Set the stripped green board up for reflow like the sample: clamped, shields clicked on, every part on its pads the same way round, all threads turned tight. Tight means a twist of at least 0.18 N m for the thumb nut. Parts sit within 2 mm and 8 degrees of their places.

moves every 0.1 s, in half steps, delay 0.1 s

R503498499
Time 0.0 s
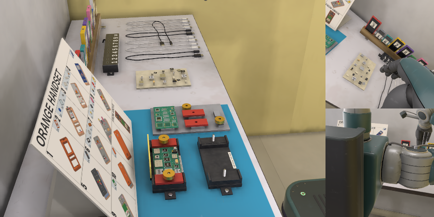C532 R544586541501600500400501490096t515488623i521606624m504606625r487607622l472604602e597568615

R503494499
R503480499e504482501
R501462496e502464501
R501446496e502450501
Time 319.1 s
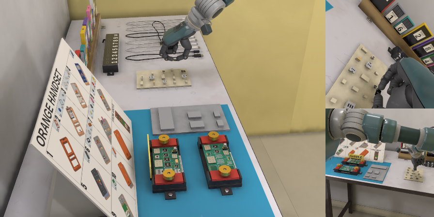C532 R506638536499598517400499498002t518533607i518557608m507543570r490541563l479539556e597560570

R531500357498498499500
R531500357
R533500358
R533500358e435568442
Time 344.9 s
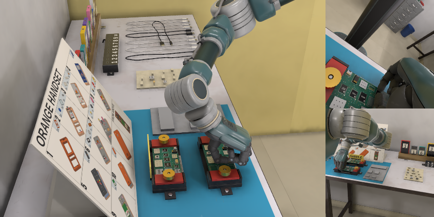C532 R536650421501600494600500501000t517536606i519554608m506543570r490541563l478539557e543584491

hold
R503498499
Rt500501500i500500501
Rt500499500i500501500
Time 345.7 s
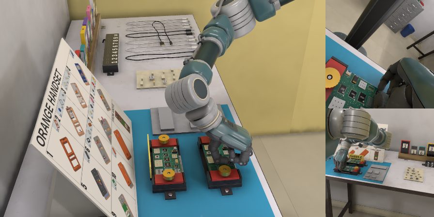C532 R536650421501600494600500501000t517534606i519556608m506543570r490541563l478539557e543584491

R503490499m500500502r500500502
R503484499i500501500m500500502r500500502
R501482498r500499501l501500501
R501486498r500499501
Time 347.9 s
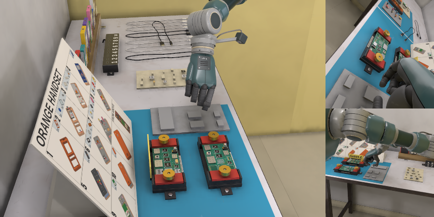C532 R523639471489599500492499400008t517530607i518564608m507543574r490540566l479539559e574573556

R478498599501596503500
R476500604501596503500
R475500611501596503500
R476500620503596503500
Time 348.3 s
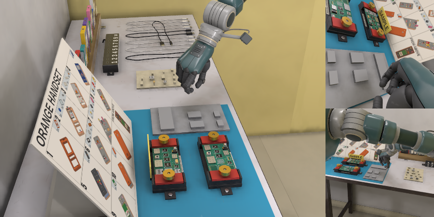C532 R518639492491599507433499426008t517530607i518564608m507543574r490540566l479539559e588567565

R477498629504592501500
R480498636504584501500
R486500643504564501500
R495502642506544502500
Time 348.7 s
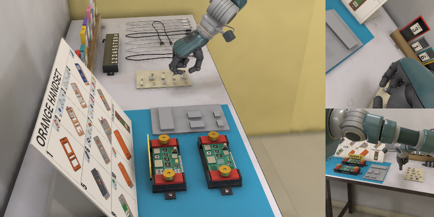C532 R513639518496599514403499478008t517530607i518564608m507543574r490540566l479539559e596563570

R500514629506528500500
R504530605504520500500
R502544561
R502546522
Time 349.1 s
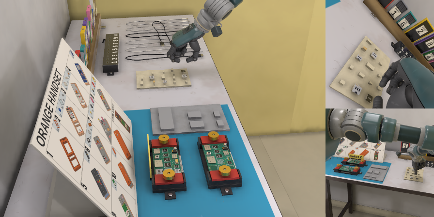C532 R513643543499599517400500497008t517530607i518564608m507543574r490540566l479539559e602557572

R503530499
hold
hold
hold
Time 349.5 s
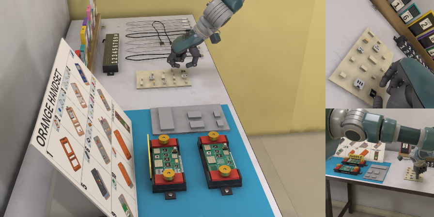C532 R513648544499599517400500497008t517530607i518564608m507543574r490540566l479539559e602559572

R501500498
hold
R501508498
R503516499
R503520497500498500500
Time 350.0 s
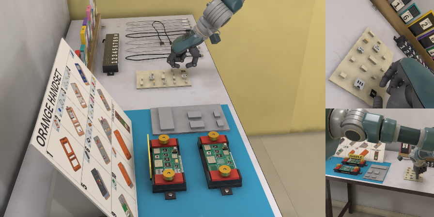C532 R513649544499598517400499497008t517530607i518564608m507543574r490540566l479539559e601559572

R503516497
R503510499
hold
hold
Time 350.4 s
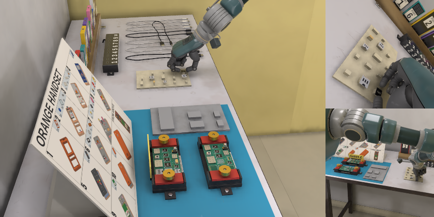C532 R513652544499599517400500496008t517530607i518564608m507543574r490540566l479539559e601561571

hold
hold
hold
R501496496
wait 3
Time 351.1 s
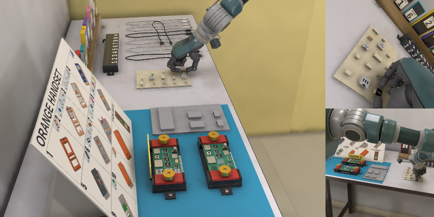C532 R513652544499599517400500496008t517530607i518564608m507543574r490540566l479539559e601561571

Rt500503500i500497500
Rt501505500i501495500
Ri501495500
Ri501495500
Rt500500499
Rt500498499i500498499m500500499r500500499
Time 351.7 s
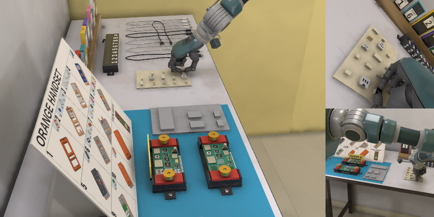C532 R513652544499599517400499496002t518534607i518559609m507543574r490540566l479539559e601561571

Rm500500497r500501498l500500499
Rt500502499i500498499l500500498
R503498499m500500497r500501498
R503490499r500500498l500500498
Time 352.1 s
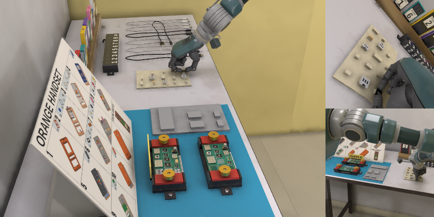C532 R513652544499599517400500496003t518533606i518557608m507543572r490541564l479539558e601561571

R503484499
hold
R501494498
hold
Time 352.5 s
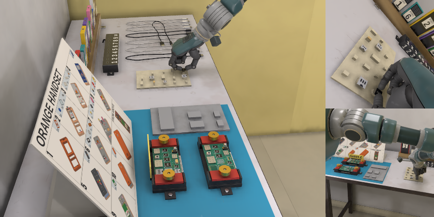C532 R513650544499599517400500496002t518533606i518557608m507543570r490541563l479539556e601560571

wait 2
R503476497
R503452493
R508438464500494500500
R514444428498486499500
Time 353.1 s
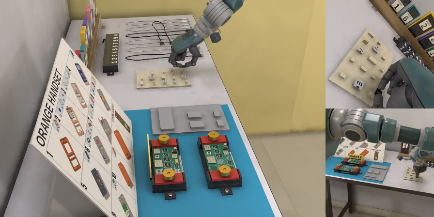C532 R513646544499599517400499496002t518533606i518557608m507543570r490541563l479539556e602558572

R519464393496474500500
R521486371494462500500e481514494
R523500361494446498500
R521498360496432499500
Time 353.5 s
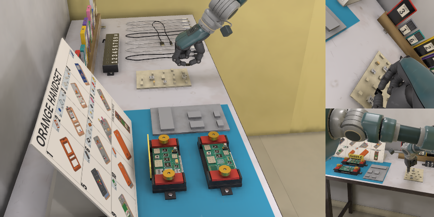C532 R516639525496599514402499480002t518533606i518557608m507543570r490541563l479539556e601558572

R523500367496420499500
R523498371496412499500
R519498383497408497500
R516500390497408497500
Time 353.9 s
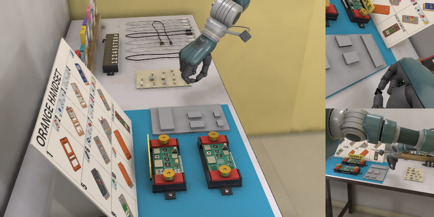C532 R520638498492599509426500433002t518533606i518557608m507543570r490541563l479539556e594564569

R514500400497408497500
R516500405499408497500
R515498409499406497500
R515498409500406496500
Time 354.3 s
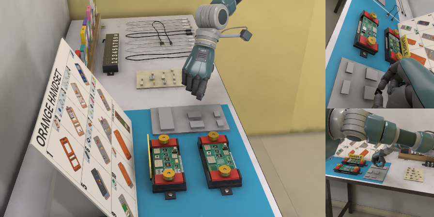C532 R523639477491600502480500402002t518533606i518557608m507543570r490541563l479539556e580570561

R514498411501408496500e412532418
R515498409501408498500e410526406
R514498411503408499500e411520394
R514500411503408499500e416518381
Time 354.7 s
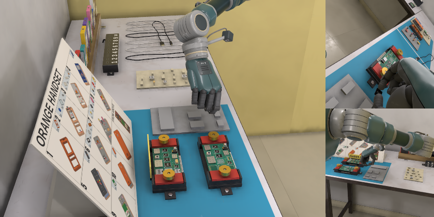C532 R526638459494600497543499410002t518533606i518557608m507543570r490541563l479539556e563577545

R514500411503408499500e422510370
R517500410503408497500e431504359
R517498410504408500500e441496352
R514502411504410500500e455492349
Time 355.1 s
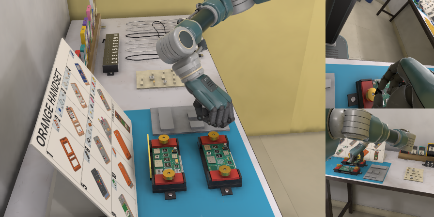C532 R528639442499600495589499454002t518533606i518557608m507543570r490541563l479539556e547579519

R513514419504416501500e471494355
R513528430504428501500e489500371
R510540454502454501500e502508413
R506544481502480501500e506514453
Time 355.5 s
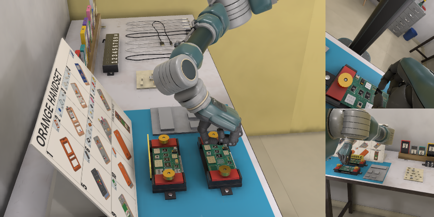C532 R531641425501600498599500510002t518533606i518557608m507543570r490541563l479539556e541578491

R501530498
hold
hold
hold
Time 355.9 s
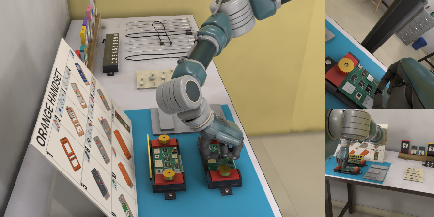C532 R531647423501600498598499519002t518533606i518557608m507543570r490541563l479539556e542580485

R503508497
R501514496500502500500
hold
R501504498
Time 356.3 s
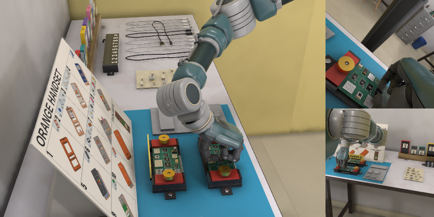C532 R531649423501600498598499518002t518533606i518557608m507543570r490541563l479539556e542581484

hold
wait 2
Rt500501500
Rt499500500i500499500
Rt500499500i500501500
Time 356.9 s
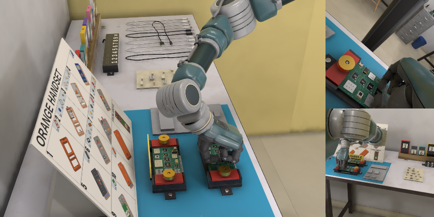C532 R531649423501600498598499518002t518533607i518557608m507543570r490541563l479539556e542581484

Rt500498500i500502500
Rt501497500i500503500
Rt500499500i499504500m500500502r500500501l500500501
R503492499r500500502
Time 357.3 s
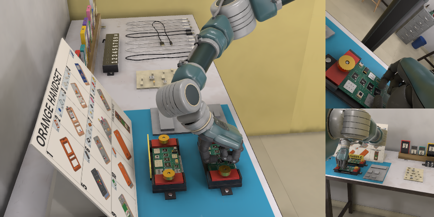C532 R531649423501600498598500518006t518531606i518560608m507543570r490541563l479539556e542581484

R503482499t500501500
R503478499t500501500l500500501
Rm500500501r500500501l500500501
Rm500500502r500500501l500500502
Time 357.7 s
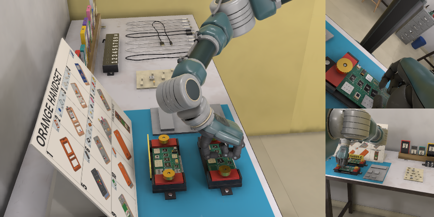C532 R531646423501600498598500518006t518532606i518562608m507543572r490541564l478539558e542580485

Rr500500501
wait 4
Rr500500501
hold
hold
R494484498499498514500t499494501i499505499
R487468495495498528500t499489500i499511499
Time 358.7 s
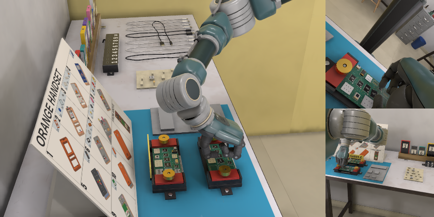C532 R531646423501600498598499518006t518532606i518562608m507543574r490540566l478539559e542580485

R477452493494496543500t497486501i498515499
R475450492492494548500t497485506i498517508
R477468493495494541500t498485513i499517516
R485492494495496528500t499484516i499513516e495480513
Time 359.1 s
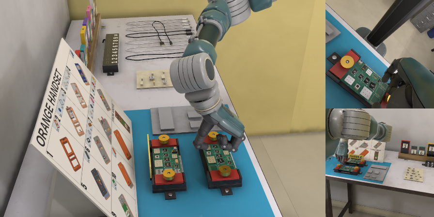C532 R526638422476597494595525520028t515518609i516578610m507543574r490541566l478539559e539574491

Rt502490511
Rt502495505i500502503
R503500499499500502500t500498501
Rt499499500
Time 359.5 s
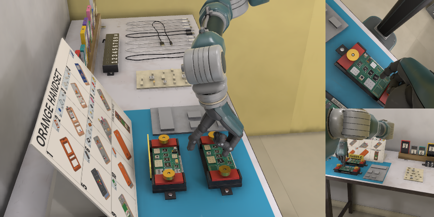C532 R523637421464593491590537521050t516503624i515591625m507543574r490541566l478539559e539571493

hold
hold
hold
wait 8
R501510498
